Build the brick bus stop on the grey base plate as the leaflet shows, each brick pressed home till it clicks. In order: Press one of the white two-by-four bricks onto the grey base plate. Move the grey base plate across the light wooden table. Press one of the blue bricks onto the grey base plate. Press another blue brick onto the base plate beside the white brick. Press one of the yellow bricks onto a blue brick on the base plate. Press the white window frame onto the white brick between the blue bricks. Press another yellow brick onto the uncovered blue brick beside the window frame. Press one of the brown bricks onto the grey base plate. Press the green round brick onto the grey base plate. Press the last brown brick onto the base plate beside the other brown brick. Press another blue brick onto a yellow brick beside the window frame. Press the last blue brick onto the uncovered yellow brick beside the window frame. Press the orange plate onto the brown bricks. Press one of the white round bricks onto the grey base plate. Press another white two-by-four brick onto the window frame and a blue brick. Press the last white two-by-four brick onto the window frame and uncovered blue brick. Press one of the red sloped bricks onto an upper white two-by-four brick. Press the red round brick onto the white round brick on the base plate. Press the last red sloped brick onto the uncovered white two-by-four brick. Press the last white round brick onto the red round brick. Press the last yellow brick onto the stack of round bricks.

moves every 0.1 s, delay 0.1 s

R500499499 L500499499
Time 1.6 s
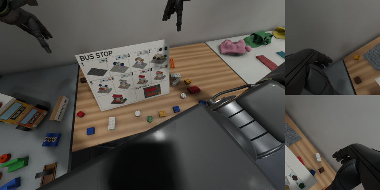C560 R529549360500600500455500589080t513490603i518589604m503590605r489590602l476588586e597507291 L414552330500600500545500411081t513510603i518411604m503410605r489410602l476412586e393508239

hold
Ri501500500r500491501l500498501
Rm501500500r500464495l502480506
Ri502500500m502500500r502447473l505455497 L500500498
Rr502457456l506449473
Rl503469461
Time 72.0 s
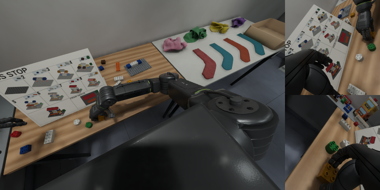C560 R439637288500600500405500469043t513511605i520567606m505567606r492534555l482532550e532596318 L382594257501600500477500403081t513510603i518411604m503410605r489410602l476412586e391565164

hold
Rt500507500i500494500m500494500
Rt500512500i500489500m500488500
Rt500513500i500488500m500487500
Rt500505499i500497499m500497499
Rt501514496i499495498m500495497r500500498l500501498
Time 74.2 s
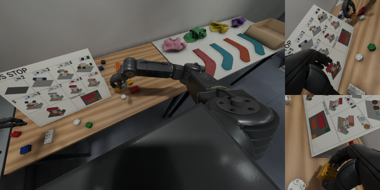C560 R462625335500600499405500530026t513521604i520559606m505559605r491534548l482534544e559586324 L382594257501600500477500403081t513510603i518411604m503410605r489410602l476412586e390565164

R532493565501524500500
R530493566501524500500
R525494568501524500500
R517495569501524500500
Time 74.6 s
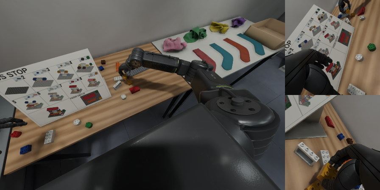C560 R470623353500600499414500551026t513521604i520559606m505559605r491535547l482535543e564583324 L382594257501600500477500403081t513510603i518411604m503410605r489410602l476412586e390566164

R507496570501524500500
R498500568501524499500
R491505564501523500500
R489511551501519500500
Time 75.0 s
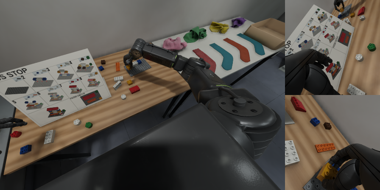C560 R475622378500600499433501574026t513521604i520559606m505559605r491535547l482535543e557581327 L382594257500600500477500403081t513510603i518411604m503410605r489410602l476412586e390565164

R491517535501514500500
R495517519
R498512508
R499506502501502500500
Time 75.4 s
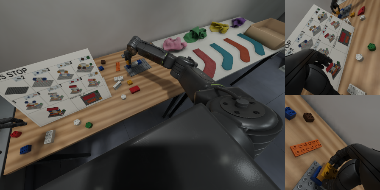C560 R472626392500600499447501585026t513521604i520559606m505559605r491535547l482535543e546581328 L382594256500600500477500403081t513510603i518411604m503410605r489410602l476412586e391566164

hold
Rt501524492i498486496m500488496r500501499
hold
hold
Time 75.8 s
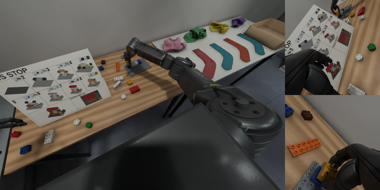C560 R472628393500600500449500586026t512521604i520559606m505559605r492535547l482535543e544582327 L382594256501600500477500403081t513510603i518411604m503410605r489410602l476412586e391566164

hold
hold
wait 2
R500502499500500502500e500499501
R499505499500500503500
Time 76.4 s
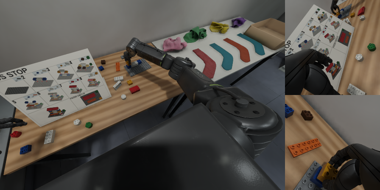C560 R471628393500600500449500586026t511521604i519559605m505559605r492536547l482535543e544582327 L382594256501600500477500403081t513510603i518411604m503410605r489410602l476412586e391566164

R499506499
R500505500
R501504499
R501503499
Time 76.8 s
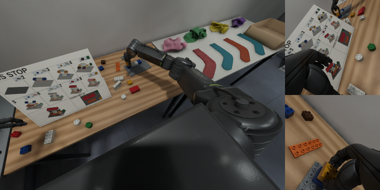C560 R471629392498600500449499586026t511521604i519559605m505559605r492536547l482535543e544582327 L382594256501600500477500403081t513510603i518411604m503410605r489410602l476412586e391566164

R501504499t504524492
R501505500
R501505500
hold
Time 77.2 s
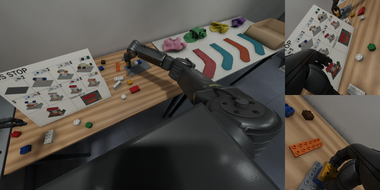C560 R471630393497600500449499586026t512520604i519559605m505559605r492536547l482535543e544583327 L382594257500600500477500403081t513510603i518411604m503410605r489410602l476412586e391566164

hold
hold
R501508499t505531488i499484494m500485494
R501511499t505532487i498483494m500484494
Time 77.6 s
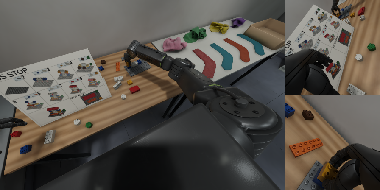C560 R471631393497600500449499586026t512520604i519559605m505559605r492536547l482535543e544583328 L382594257501600500477500403081t513510603i518411604m503410605r489410602l476412586e390565164

hold
Ri498483495
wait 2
R501503499t502517495i499491498m499492498
R501500499t499500500i499500500m500499500
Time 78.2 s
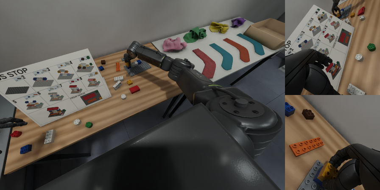C560 R470632393497600500449498586025t512520604i520558605m506559605r492536547l482535543e543583328 L381594257500600500477500403081t513510603i518411604m503410605r489410602l476412586e390565165

Rt500499500i499501500m500501500
R501499499t500499500i500502500m500502500
Rt501499500i500502500m500502500
R501496498t500498500i500503500m500503500
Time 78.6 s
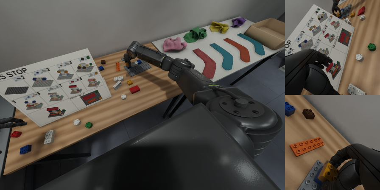C560 R471632392497600500449499586030t511518604i519561605m506561605r492536547l482535543e544583327 L382594257501600500477500403081t513510603i518411604m503410605r489410602l476412586e391565164

R501489498t501492500i500508500m500507500r500499503l500499503
R500480495500499500500t501493500i500506500
R496473484500495500500t501496500i501503500m500504500r500499506l500499505
R492470471500491500500r500499504
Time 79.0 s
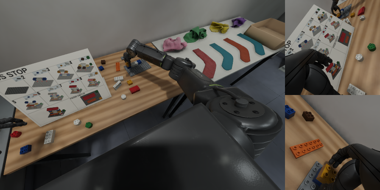C560 R470628392497600500448499585043t512511604i519567605m506567605r492535550l482534545e545582327 L382594256501600500477500403081t513510603i518411604m503410605r489410602l476412586e391566164

R487474456501488500500m499500500r500500503
R483482445500485499500r500500502l500500501
R481489438500484499500l500500501e512502498
R480493435500484499500
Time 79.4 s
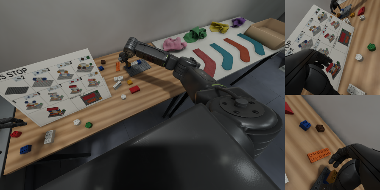C560 R466621378498600500438498578044t513511604i520567605m505568605r492535554l481534548e549582327 L382594256501600500477500403081t513510603i518411604m503410605r489410602l476412586e390566164

R480494434500484499500r500500501
R480495434499484499500l501500501
R481498437499484499500
R483502444499485499500r500499501
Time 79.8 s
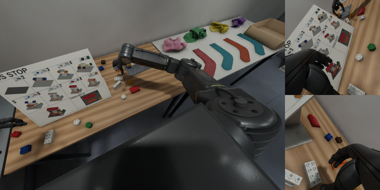C560 R460619361499600501427499568044t513511604i520567605m505568605r492534555l482533549e551583327 L382594257501600500477500403081t513510603i518411604m503410605r489410602l476412586e391566164

R488509457499489499500l500499501
R492514471499492500500
R496512484
R499507493
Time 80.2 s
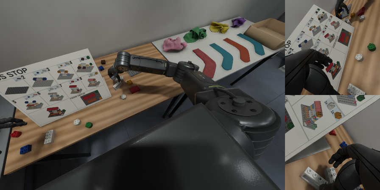C560 R455622345500600500418500557044t513511604i520567605m505568605r492534556l482533550e550586326 L382594257501600500477500403081t513510603i518411604m503410605r489410602l476412586e391565164

hold
R501500499500500500500
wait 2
R501509499t500503500i500497500m500497500
R502518499t500505500i500495500m500495500
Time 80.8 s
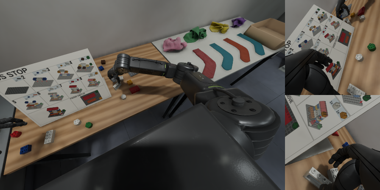C560 R455623344500600500417500556044t513511604i520567605m505568605r492534556l482533550e550587325 L382594257501600500477500403081t513510603i518411604m503410605r489410602l476412586e391565164

R502525499t500505500i500495500
R502525500t500504500i500495500m500495500
R501518499t500504500m500496500
Rt500504500m500498500l500500499
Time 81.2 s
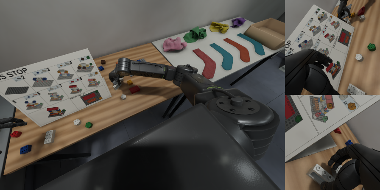C560 R455629344500600500417500556033t513516604i520561605m505562605r492534556l482533550e550589323 L382594257501600500477500403081t513510603i518411604m503410605r489410602l476412586e391565164

Rt501513497i499494499m500494498r500500498l501500498
Rt500501500i500499500m500499500r500501500l501500500
R502500500i500501501
Rr500500501l500500501
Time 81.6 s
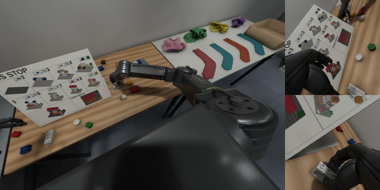C560 R455632344500600500417500556020t513524603i520557605m505557604r492534555l482533549e550591323 L382594257501600500477500403081t513510603i518411604m503410605r489410602l476412586e391565164

Rt500500501i500498500m500498500
Rt500504500i500493499m500496500
Rt500505500m500496500
Rt500505500i500495500m500496500
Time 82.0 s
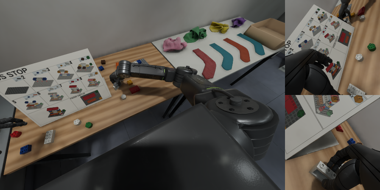C560 R455632344500600500417500556022t513521605i520556605m505557605r492534556l482532550e550591323 L382594257501600500477500403081t513510603i518411604m503410605r489410602l476412586e391565164

Rt500504500i500496500m500496500
Rt500504500i500496500m500496500
Rt499500500i499500500m500496500
Rt500501500i500499500m501500500
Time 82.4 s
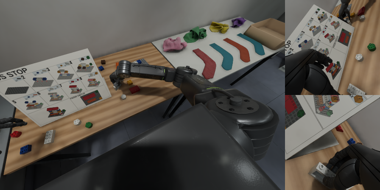C560 R455632344500600500417500556014t513525605i520551605m505553605r492534556l482532550e550591323 L382594257501600500477500403081t513510603i518411604m503410605r489410602l476412586e391565164

Rt501509498i499496499m500498499r500500499l500500499
Rt502518494i499492497m500494497r500500497l500500498
R501498500t502522491i498489496m499491496l501500498
R501489500500501500500t502520492l501500498
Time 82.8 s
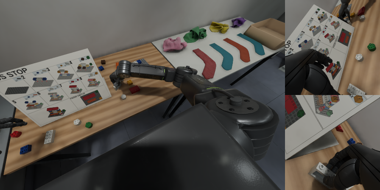C560 R455632344500600500417500556011t513527605i520551605m505552605r492534555l482533549e550591323 L382594257501600500477500403081t513510603i518411604m503410605r489410602l476412586e391565164

R502477501t502520492i498488496m499490495r500500498l501500498e500488507
R507463506500504500500r500500498
R513454513500506500500r500500498l500500498
R524455525500509500500
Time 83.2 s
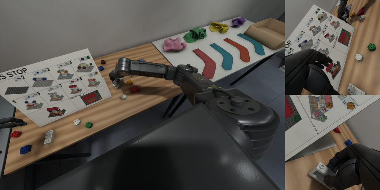C560 R456626345500600500418500557010t513528604i520551605m505551605r492534552l483533547e550588324 L382594257501600500477500403081t513510603i518411604m503410605r489410602l476412586e391565164

R534462536500510500500m500490496r500500498l500500498
R542471545500511500500
R545478550500511500500r500500498l500501498
R543483555500511500500
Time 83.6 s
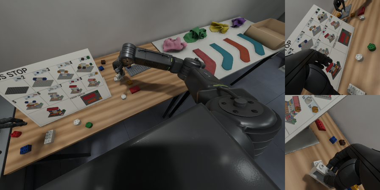C560 R464614354500600500424500565010t513528604i520551606m505551605r492533550l482533545e556582327 L382594257501600500477500403081t513510603i518411604m503410605r489410602l476412586e391565164

R538487559500511500500
R529491564500511500500r499501499l500501499
R521495567500511500500
R514499569501511500500e477488509
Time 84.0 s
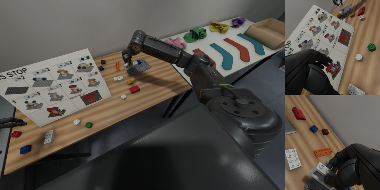C560 R476609373500600499433501574010t513528604i520550606m505551605r492534548l482534543e561577327 L382594257500600500477500403081t513510603i518411604m503410605r489410602l476412586e390566164

R510506567501511500500
R508519558501511500500r500501499l500501500
R506531544501510500500
R504536527501507499500
